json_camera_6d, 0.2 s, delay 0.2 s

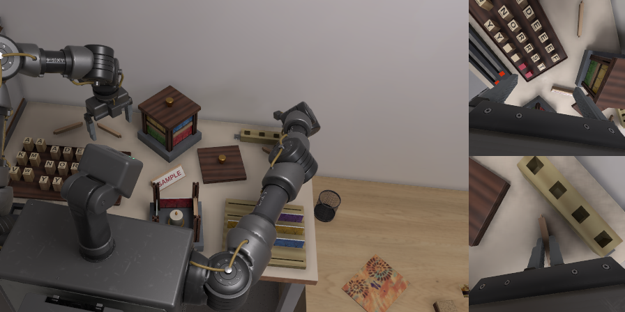R 144 -8 1702, -37 45 81, 55 -60 58, 11. L -359 -86 1439, -9 65 75, 73 -47 49, 110. Base. Camera 1266, 10 -65 -76
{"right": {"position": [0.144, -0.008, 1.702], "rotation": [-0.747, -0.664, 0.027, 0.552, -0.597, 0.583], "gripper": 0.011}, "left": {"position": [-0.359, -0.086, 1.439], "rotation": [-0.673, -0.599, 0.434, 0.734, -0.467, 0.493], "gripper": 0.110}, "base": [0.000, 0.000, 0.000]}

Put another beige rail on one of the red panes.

{"right": {"position": [0.120, -0.012, 1.664], "rotation": [-0.775, -0.632, -0.003, 0.505, -0.623, 0.598], "gripper": 0.000}, "left": {"position": [-0.359, -0.086, 1.439], "rotation": [-0.673, -0.599, 0.434, 0.734, -0.467, 0.493], "gripper": 0.110}, "base": [0.000, 0.000, 0.000]}
